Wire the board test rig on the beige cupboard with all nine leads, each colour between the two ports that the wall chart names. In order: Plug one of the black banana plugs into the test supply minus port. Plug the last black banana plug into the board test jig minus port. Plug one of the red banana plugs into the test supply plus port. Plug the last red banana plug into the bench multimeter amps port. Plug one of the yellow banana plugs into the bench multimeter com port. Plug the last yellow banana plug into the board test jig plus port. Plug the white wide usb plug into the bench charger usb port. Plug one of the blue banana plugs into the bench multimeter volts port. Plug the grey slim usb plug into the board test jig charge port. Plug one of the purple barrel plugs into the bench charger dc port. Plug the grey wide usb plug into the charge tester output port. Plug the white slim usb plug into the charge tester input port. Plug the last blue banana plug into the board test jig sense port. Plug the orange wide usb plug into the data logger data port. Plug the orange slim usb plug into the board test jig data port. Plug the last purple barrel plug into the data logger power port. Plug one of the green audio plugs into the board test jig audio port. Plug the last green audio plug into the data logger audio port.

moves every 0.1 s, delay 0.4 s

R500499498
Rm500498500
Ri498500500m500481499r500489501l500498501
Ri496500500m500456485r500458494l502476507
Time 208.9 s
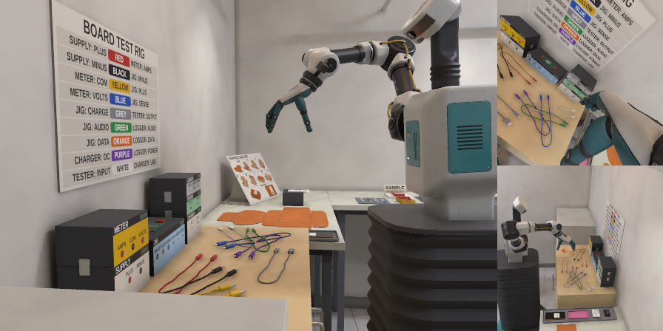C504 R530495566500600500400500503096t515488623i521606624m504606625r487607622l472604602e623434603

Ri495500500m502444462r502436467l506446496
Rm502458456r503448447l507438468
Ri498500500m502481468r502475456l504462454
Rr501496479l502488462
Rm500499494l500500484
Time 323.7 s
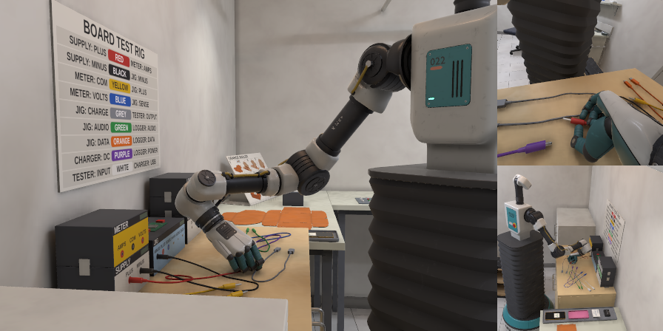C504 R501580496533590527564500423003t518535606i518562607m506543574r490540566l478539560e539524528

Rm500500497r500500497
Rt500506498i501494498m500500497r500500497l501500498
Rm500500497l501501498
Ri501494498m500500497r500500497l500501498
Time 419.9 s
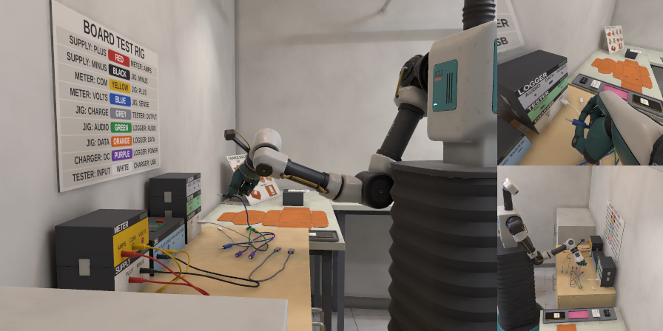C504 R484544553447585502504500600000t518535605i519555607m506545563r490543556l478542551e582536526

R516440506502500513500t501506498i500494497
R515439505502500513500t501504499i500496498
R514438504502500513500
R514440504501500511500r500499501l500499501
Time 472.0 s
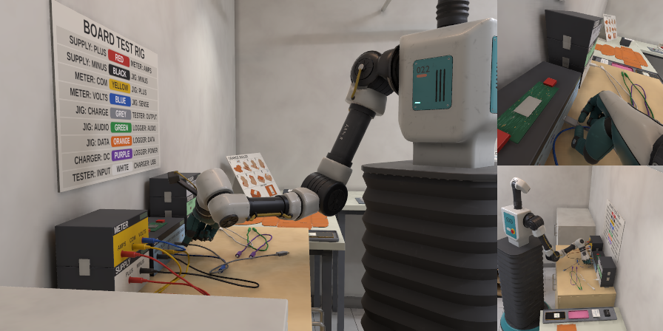C504 R459571516456590506513500599000t517534606i519555608m507544572r490540564l479539557e549538520

Rt501508496i502492496m500500499l500500499
Rt500501500i500499500m500500501r500500501l500500501
Rt500498500i500502500m500500502
Rt500495501i499504499
Rt500494500i499508499m500500502r500500502l501500501
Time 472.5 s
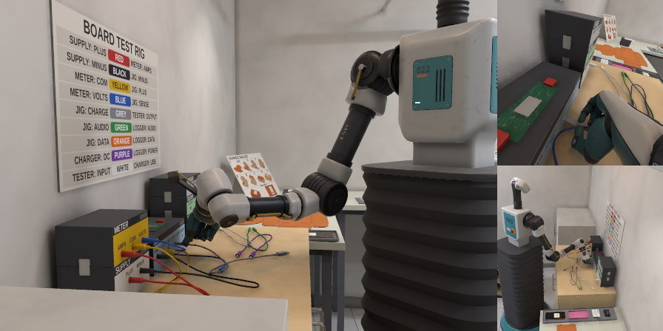C504 R459571516456590506513500599000t518534606i519555608m507544567r490540560l479540554e549538520

Rt500498500m500499503l500500502
Rm499500504r500501503l501499502
Ri500501500m499500504r500500502l500499502
Rr500500502l500500502
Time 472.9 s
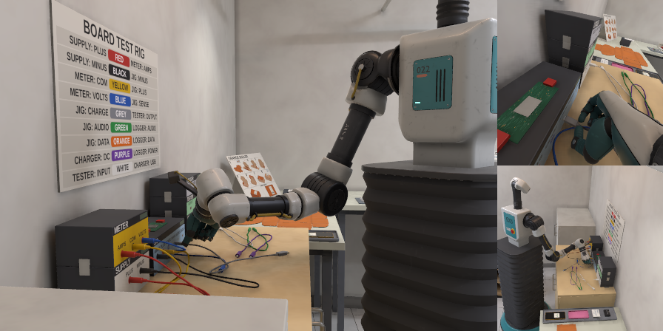C504 R459571516456590506513500599003t518532607i519557608m507544568r490540561l479540555e549538520

Rr500500502l500500502
Rr500500502
R503499499
R504500499
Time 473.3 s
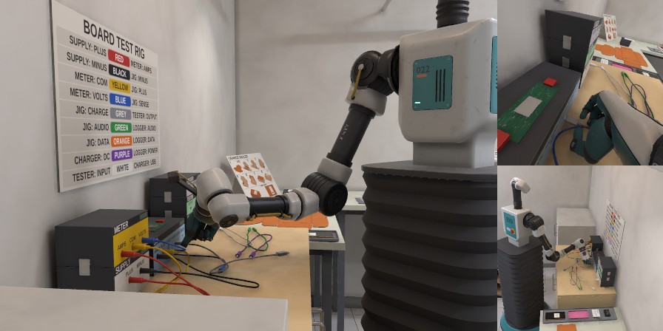C504 R458571516456590506513500599008t518530607i518563608m506543572r490541564l479539558e549538520

R504501498
R502501499
R501500499
hold
hold
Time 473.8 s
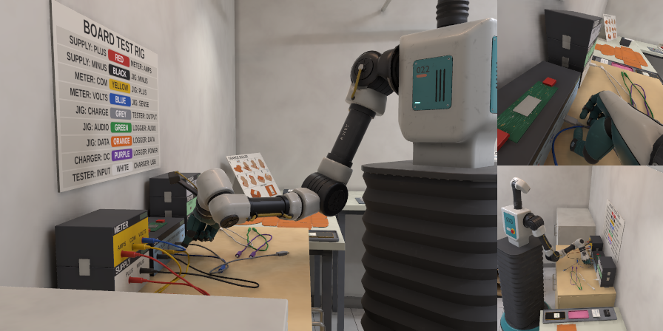C504 R459571516456590506513500599008t518530607i518563608m506543574r490540566l479539559e549538520

Rt500505500i500496500
Ri500495500
hold
Ri501495500m500500501
Rt500501500i501495500
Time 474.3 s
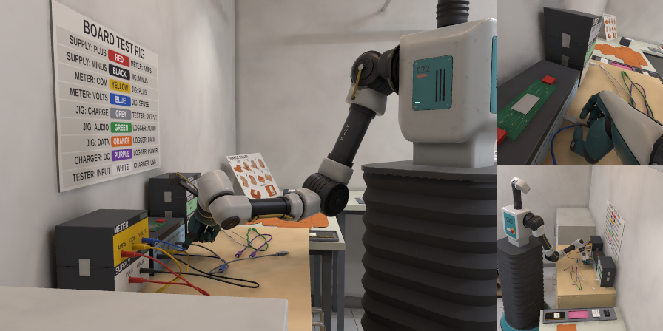C504 R459572516456590506513500599008t518530607i518563608m506543574r490540566l479539559e550538520

Rt500501500i501495500
Rt500502500i500495500
Rt500503500i500495500
Rt500503500
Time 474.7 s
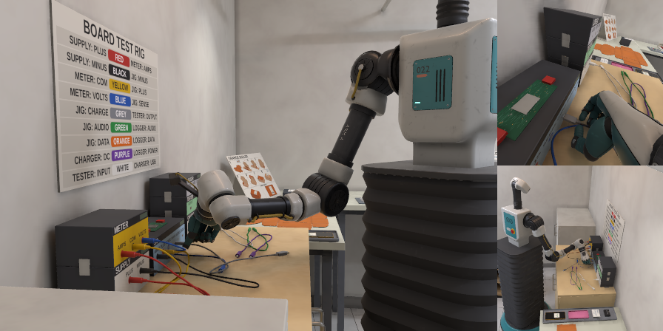C504 R459572516456590506513500599001t518535607i518559608m506543574r490540566l479539559e549538520

Rt500502498i501497498
Rt500505497i501494496m500500498r500500498l500501499
Rt501506496i502493495m500500497r500500497l500500498
Rm500500497l501500497
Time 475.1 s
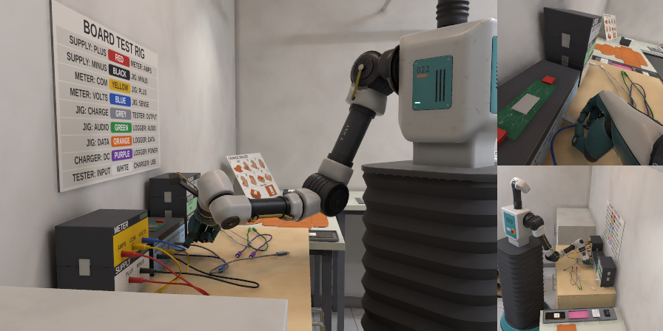C504 R459572516456590506513500599000t518537607i519553609m506543574r490540566l479539559e549538520

Rt501507496i502492495m500500497r500500497l501500497
Rm500500497r500500497
Rt500508496i499490494m500500497l500500498
Rt500509495m500500497r500500497l500500498
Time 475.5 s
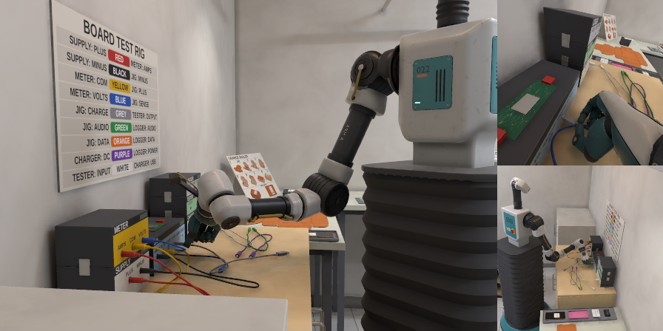C504 R459572516456590506513500599000t517537606i519553609m506543573r490540564l478539559e550538520

R497498499t500510495i497489493m500500497r500501498l500501498
R495498499t500512494
R494498499i497489493m500501498r500501499l500501499
R495498500t503512494i501488492r499501499l500501499
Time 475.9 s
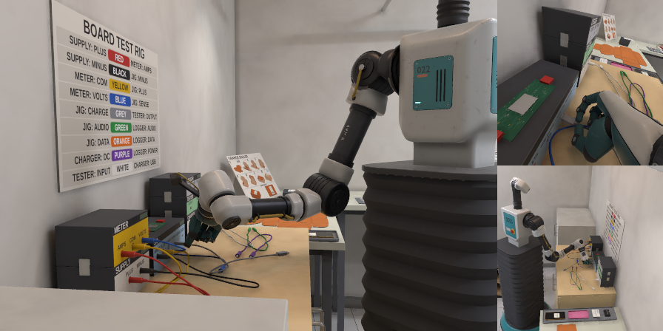C504 R460572516457590506514500599000t519537606i524553609m506543569r490540561l479539555e550538520

R494497499
R493498499t504512493i503487491m500501499r500501498l500501499
R492499499
R492500499t504513492i503486490m500500498r500501498l500500499
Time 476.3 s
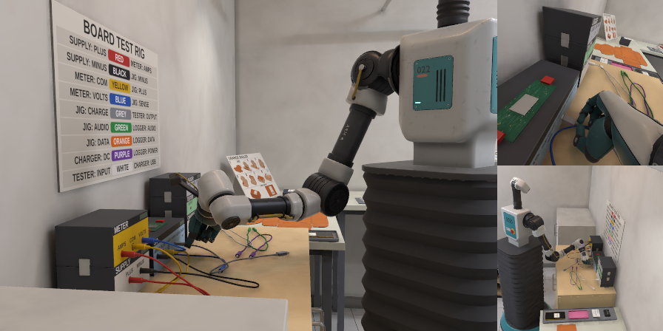C504 R459572516457590506514500599000t515538606i519552609m506544566r490541559l479540553e549538520

R492499499
R492496499
R492492499
R492489499
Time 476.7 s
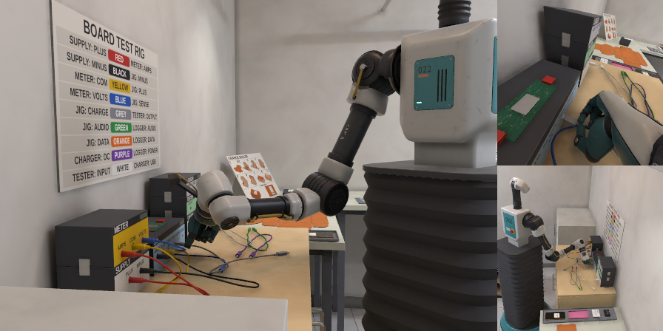C504 R459572516457590506514500599000t515538606i519552609m506545564r490542557l478542552e549538520

hold
R494496499
R493500499
R493502498
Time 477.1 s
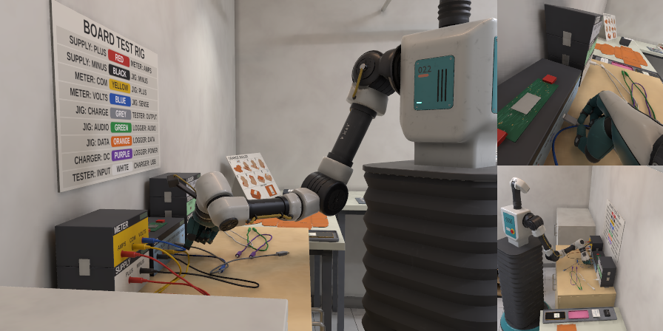C504 R459573516457590506514500599000t514538606i519552609m506544563r490542556l478541552e548538520

R493501498
R493498498
R493496498
R493495498
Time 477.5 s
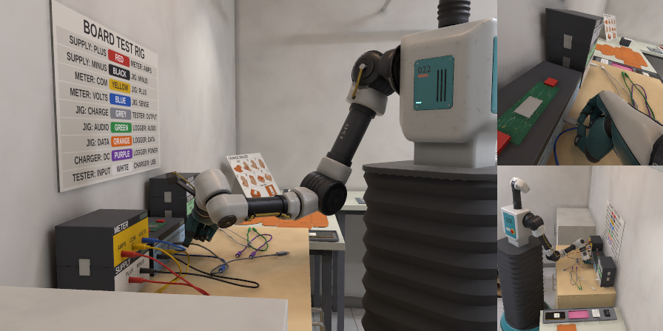C504 R458572517457590506514500599000t514539605i519553609m506544563r490542556l478541552e548537520

hold
hold
hold
hold
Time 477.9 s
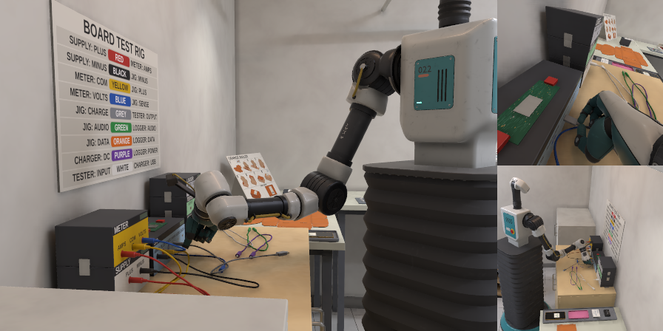C504 R458572517457590506514500599000t514538605i519553609m506544563r490542556l478541552e548537519

hold
R496498499t505511494i503487491
R498498499t504505497i501495495m500500504r500500503l501500501
R499499499t503496501i499506498m500499505r500499504l500499503
R499498499t503492503i499510499m500499509r500498506l501498507
Rt503491504i499510500r500499504l500499504
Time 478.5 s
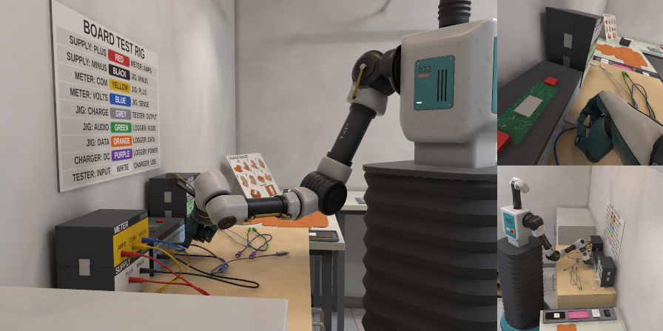C504 R458572517457590506514500599000t514539605i519553609m506544563r490542556l478541552e547537519

R501496499t501494501i499509501m500500505
R503493499t500499499i499503501r500500502l500500502
R505489499i500499500m500500502r500500502
R508486499i500498500r500500502
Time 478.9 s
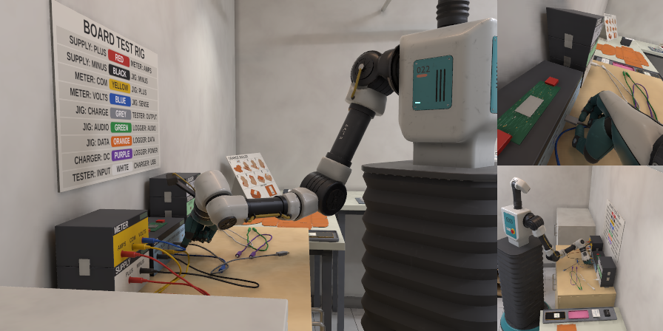C504 R457572516456590506513500599003t517534607i518559607m506543570r490541561l479540556e548538520

R511484498r500500502
R519485497
R524487496
R520492497
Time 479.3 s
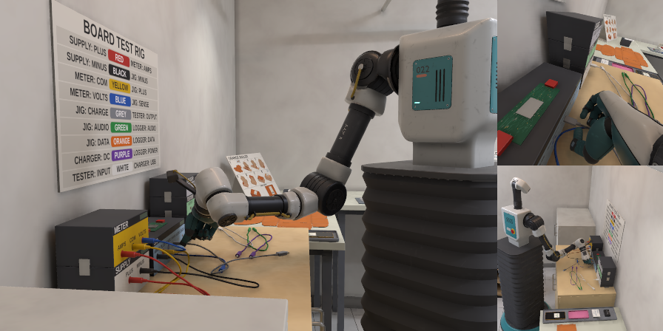C504 R458570516456590506513500599008t518531607i518564608m506543574r490541564l478539559e548538520

hold
hold
R500498500
hold
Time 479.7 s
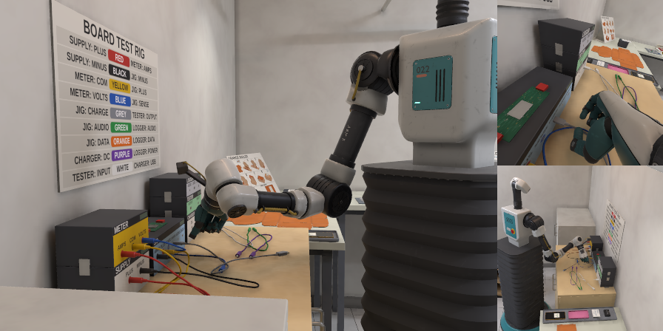C504 R465565515456590506513500599007t517531607i518563608m506543574r490541566l478539559e552539521

hold
B497501495
B488503481
B477506463
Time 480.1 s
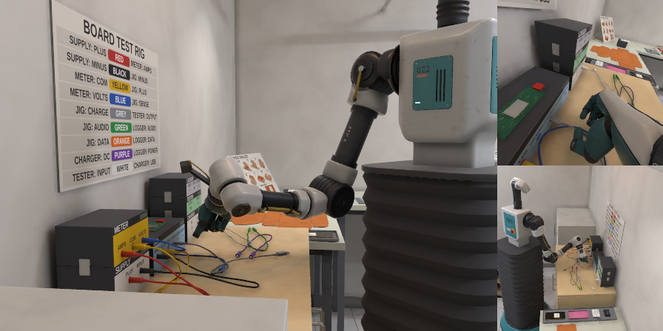C504 R466565515456590506513500599007t517531607i518563608m506543574r490541566l478539559e553540522

R505497502500500500500 B469508450
B466509445
R503497500 B469508450
B478506464
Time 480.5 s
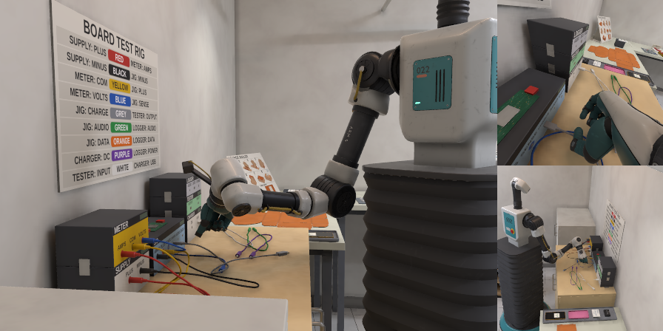C504 R469565521457590508517499599007t517531607i518563608m506543574r490541566l478539559e556540523

hold
hold
hold
hold
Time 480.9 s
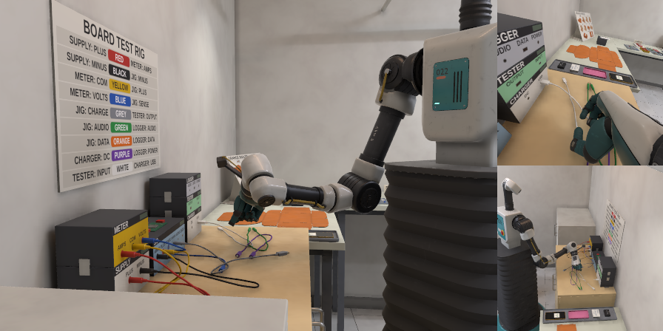C504 R491564547458590514531500595007t517531607i518563608m506543574r490541566l478539559e575540536

hold
hold
hold
hold
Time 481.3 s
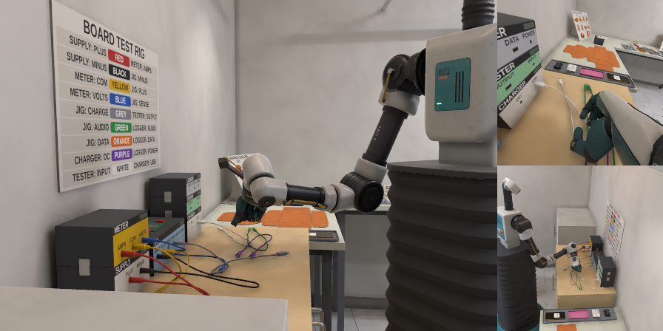C504 R490565548459590515532499595007t517531607i518563608m506543574r490541566l478539559e577539537

hold
hold
hold
R501498499500499500500
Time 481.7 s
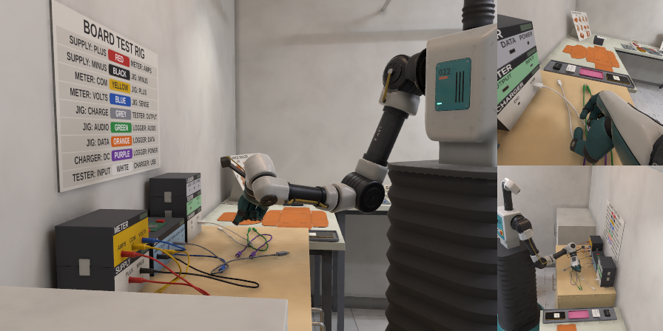C504 R492564549459590515532500595007t517531607i518563608m506543574r490541566l478539559e578540538

R503499496500494500500
R505499493500487500500
R506500490500480500500
R507500488500475500500
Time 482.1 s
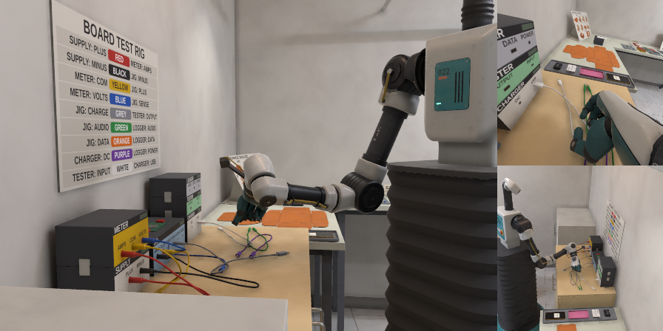C504 R491565549459590515532499595007t517531607i518563608m506543574r490541566l478539559e578539538

R508500487500472501500
R508500487500471501500
R508499486500470500500
R507499486500471500500
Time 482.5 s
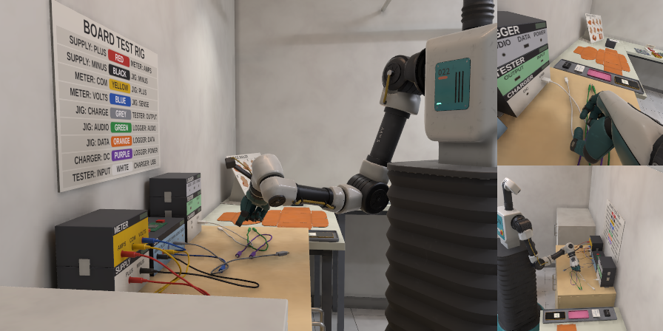C504 R492565546457590507515499599007t517531607i518563608m506543574r490541566l478539559e583541539

R507498486500471500500
R507499486500471500500
R507498486500471500500
R507499486499471500500
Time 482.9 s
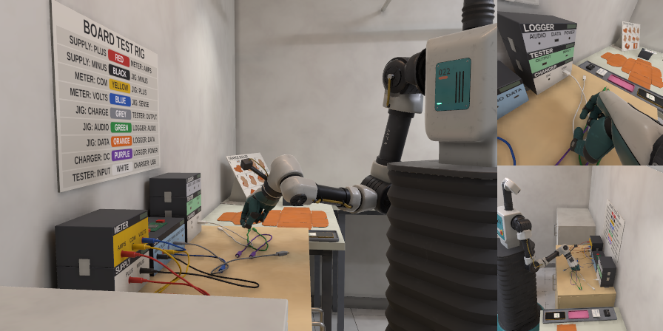C504 R495565540458590490477499597007t517531607i518563608m506543574r490541566l478539559e594542546

R506498486499471500500
R506499485499471500500
R506501485500471500500
R506505486500472500500
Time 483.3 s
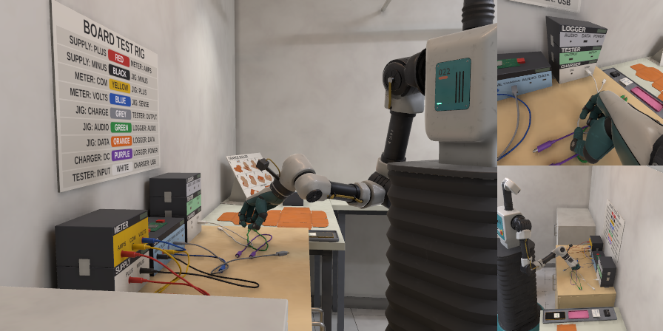C504 R498565535464590476443499582007t517531607i518563608m506543574r490541566l478539559e602540555

R505508487500474500500
R505511489499478500500
R504511491499483500500
R502508493500488500500
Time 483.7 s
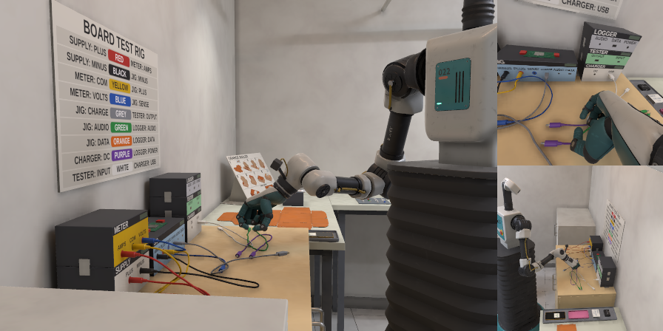C504 R501566529476590464417500555007t517531607i518563608m506543574r490541566l478539559e604535568

hold
R500501498500498500500
hold
hold
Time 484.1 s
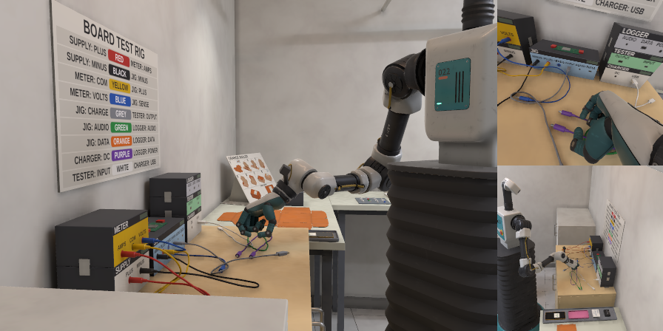C504 R503570526487590458405500531007t517531607i518563608m506543574r490541566l478539559e604529577

hold
R499507491498500501500t500498500i500502500
R498514483495500502500
R498520477494501502500
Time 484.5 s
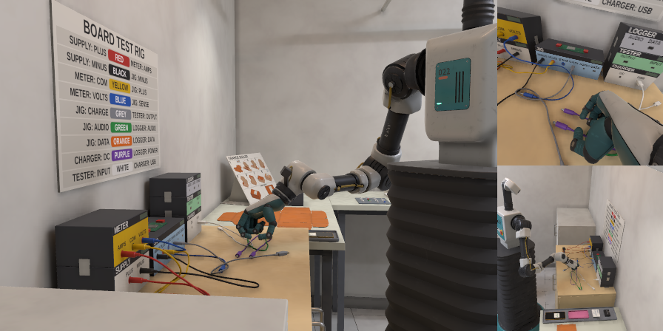C504 R503571525488590458404500527007t517531607i518563608m506543574r490541566l478539559e604529577

R498520478494501502500
R499518485
R499514492
R500508497
hold
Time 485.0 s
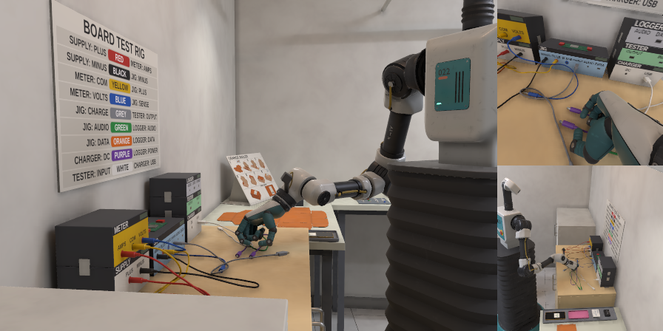C504 R503575520486587453404500528010t517529607i518565608m506543574r490541566l478539559e606534570

R500503499l501499501
hold
hold
hold
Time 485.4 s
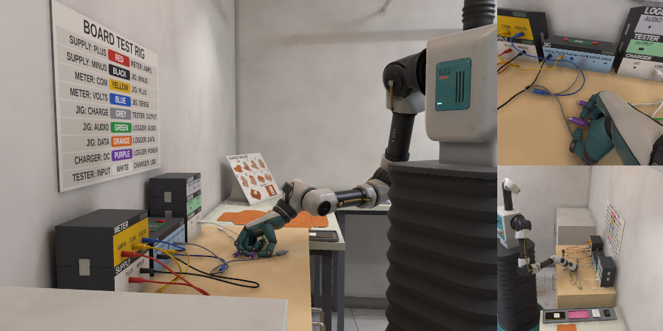C504 R502580516485586451404499528010t518529606i518565608m506543574r490541566l478539559e608537563

hold
Rt499499501i499500500
hold
hold
